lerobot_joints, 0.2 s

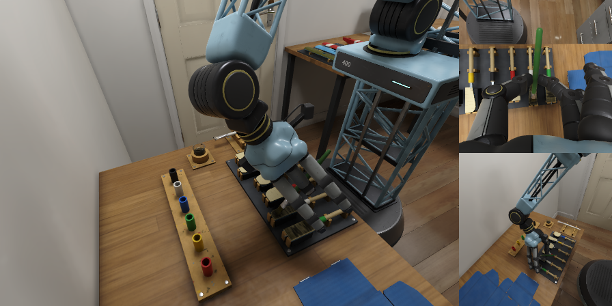R joints -4 48 21 93 5 70 -66, 593 273 120, -56 14 -82, 11 99 10, 3, tips 0 -16 174, 30 99 175, 0 11 177, -30 99 175. Torso joints 491. Camera 861 539 495, -28 -72 -64, -92 40 -4
{"j1.pos": -4.2, "j2.pos": 48.2, "j3.pos": 21.0, "j4.pos": 92.7, "j5.pos": 5.1, "j6.pos": 69.9, "j7.pos": -65.9, "grip.pos": 2, "thumb_x.pos": 0.0, "thumb_y.pos": -15.6, "thumb_z.pos": 174.4, "index_x.pos": 30.3, "index_y.pos": 99.4, "index_z.pos": 174.9, "middle_x.pos": 0.0, "middle_y.pos": 11.2, "middle_z.pos": 177.0, "ring_x.pos": -30.3, "ring_y.pos": 99.4, "ring_z.pos": 174.9, "t1.pos": 491.3}

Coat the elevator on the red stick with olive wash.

{"j1.pos": -3.8, "j2.pos": 47.9, "j3.pos": 21.0, "j4.pos": 91.8, "j5.pos": 5.0, "j6.pos": 71.3, "j7.pos": -66.1, "grip.pos": 0, "thumb_x.pos": 0.0, "thumb_y.pos": 6.1, "thumb_z.pos": 163.6, "index_x.pos": 30.3, "index_y.pos": 99.2, "index_z.pos": 175.0, "middle_x.pos": 0.0, "middle_y.pos": -19.0, "middle_z.pos": 160.9, "ring_x.pos": -30.3, "ring_y.pos": 99.2, "ring_z.pos": 175.0, "t1.pos": 491.3}
